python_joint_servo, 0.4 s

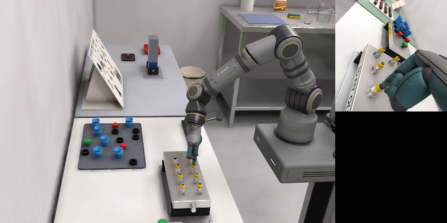R joints -32 29 -31 110 -101 -56 65, 472 168 122, -1 16 -99, 38 91 15, 0, tips 18 37 68, 15 39 104, 6 37 63. Torso joints 547. Base. Camera 720 1181 812, -14 -88 -45, -99 13 5
arm.servo_j([-0.565, 0.512, -0.547, 1.916, -1.766, -0.981, 1.136])
arm.gripper.move(0.000)
arm.move_thumb(0.018, 0.037, 0.068)
arm.move_index(0.015, 0.039, 0.104)
arm.move_middle(0.006, 0.037, 0.063)
torso.move(0.547)
base.move(0.000, 0.000, 0.000)

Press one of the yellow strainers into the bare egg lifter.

arm.servo_j([-0.548, 0.547, -0.532, 1.916, -1.731, -0.981, 1.094])
arm.move_index(0.014, 0.040, 0.105)
arm.move_middle(0.006, 0.036, 0.063)
